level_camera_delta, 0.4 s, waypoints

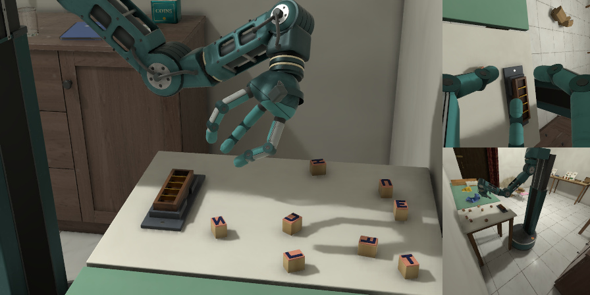R -3 473 991, -69 68 -25, -62 -37 69, 51, tips 0 -34 152, 29 17 152, -29 17 153. Base. Camera 642, -1 43 90, 100 3 0

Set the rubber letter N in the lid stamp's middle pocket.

R503592497500504500501t500500500i500500500m500500500
